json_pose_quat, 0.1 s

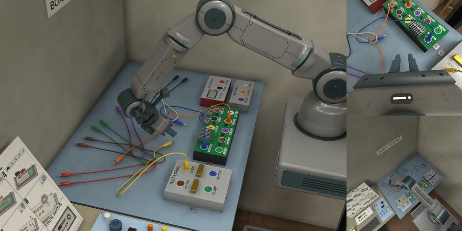R 526 26 87, -39 -52 -76, -80 60 0, 22. Base. Camera 215 1172 1008, 21 -78 -58, -96 -26 1
{"arm": {"position": [0.526, 0.026, 0.087], "rotation": [0.309, 0.419, -0.840, 0.154], "gripper": 0.022}, "base": [0.000, 0.000, 0.000]}

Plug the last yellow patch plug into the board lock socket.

{"arm": {"position": [0.543, 0.008, 0.061], "rotation": [0.372, 0.389, -0.824, 0.176]}}
